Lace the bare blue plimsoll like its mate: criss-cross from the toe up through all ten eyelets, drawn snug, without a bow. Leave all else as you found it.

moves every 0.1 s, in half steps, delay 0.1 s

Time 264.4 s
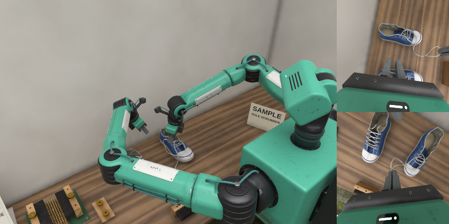C536 R501721489485599505533500594001e595636517 L470719511538589526557500418014e458665405

R511548447497536496500 L444452428507500492500
R518546447497536496500e469514478 L442450428505500493505
R522546448497536495500e471512477 L442450428504502491500
R526548450495538495500 L443454432505502493500
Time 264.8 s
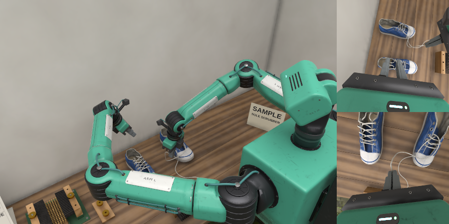C536 R503732478490599507558500582001e587640512 L456709495544585530557500417019e452663389

R527548452495536497500 L456462444505500495500e490488463
R527546455495536497500 L471472461503500495500
R529546453495536495500 L488484480
R527548455493536495500 L497494495
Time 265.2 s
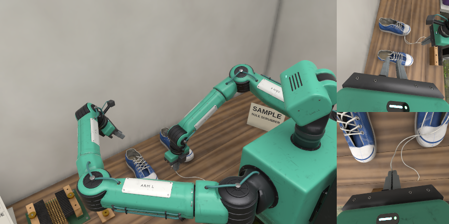C536 R509743467495600505578500563001e582644509 L447702485548582532556500417019e450661378

R524546456493536497500
R519540461496536499500
R514534469496536499500
R507528474494536499500
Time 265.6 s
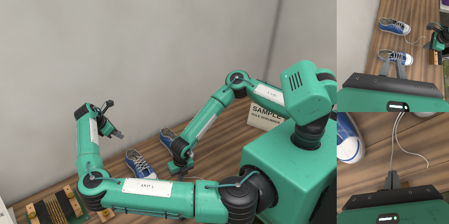C536 R513753458499600502592500539001e578650506 L446702485548582532556500417019e450661378

R500520482492538500500
R496516489494538499500
R491512494494536499500
R490512492494536499500
